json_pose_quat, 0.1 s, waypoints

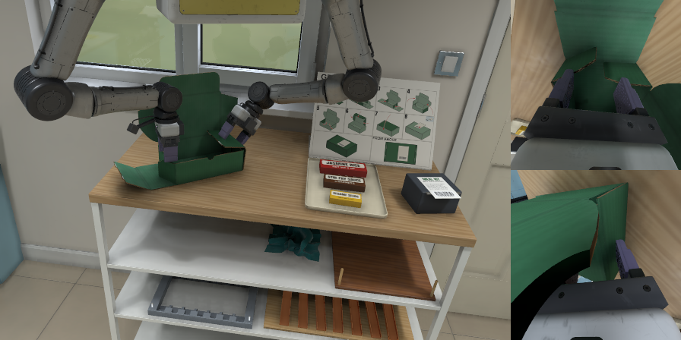R 234 -94 81, -11 62 -78, 13 -77 -63, 60. L 185 121 82, -1 0 -100, 100 3 -1, 67. Base. Camera -960 308 659, 81 -34 -48, -35 -93 6
{"right": {"position": [0.234, -0.094, 0.081], "rotation": [0.330, -0.940, -0.080, 0.029], "gripper": 0.060}, "left": {"position": [0.185, 0.121, 0.082], "rotation": [0.005, -0.696, -0.718, 0.005], "gripper": 0.067}, "base": [0.000, 0.000, 0.000]}

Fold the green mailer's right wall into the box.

{"right": {"position": [0.232, -0.085, 0.079], "rotation": [0.259, -0.962, -0.082, 0.023], "gripper": 0.055}, "left": {"position": [0.184, 0.123, 0.073], "rotation": [0.006, -0.694, -0.719, 0.009]}}
